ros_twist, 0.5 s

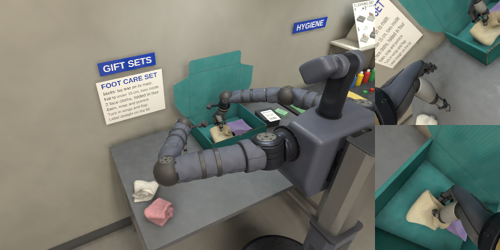R 641 41 876, -38 -1 -92, 92 1 -38, 5, tips 16 38 123, 21 59 125, 4 58 125, -12 53 122, -28 55 110. L 512 342 963, 0 1 -100, -99 16 0, 96, tips 15 13 123, 21 -106 124, 4 -106 125, -13 -107 121, -27 -101 104. Base. Camera -423 731 1809, 74 -33 -58, -43 -90 -3

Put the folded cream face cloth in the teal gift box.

right_twist: {linear: {x: 0.041, y: -0.001, z: -0.045}, angular: {x: 0.00, y: -0.22, z: 0.00}}
right_gripper: {position: 0.001}
right_thumb: {thumb_x: 0.000, thumb_y: 0.000, thumb_z: 0.000}
right_index: {index_x: 0.000, index_y: 0.000, index_z: 0.000}
right_middle: {middle_x: 0.000, middle_y: 0.000, middle_z: 0.000}
right_ring: {ring_x: 0.000, ring_y: 0.000, ring_z: 0.000}
right_little: {little_x: 0.000, little_y: 0.000, little_z: 0.000}
left_twist: {linear: {x: 0.000, y: 0.000, z: 0.000}, angular: {x: 0.00, y: 0.00, z: 0.00}}
left_gripper: {position: 0.096}
left_thumb: {thumb_x: 0.000, thumb_y: 0.000, thumb_z: 0.000}
left_index: {index_x: 0.000, index_y: 0.000, index_z: 0.000}
left_middle: {middle_x: 0.000, middle_y: 0.000, middle_z: 0.000}
left_ring: {ring_x: 0.000, ring_y: 0.000, ring_z: 0.000}
left_little: {little_x: 0.000, little_y: 0.000, little_z: 0.000}
cmd_vel: {linear: {x: 0.000, y: 0.000}, angular: {z: 0.000}}
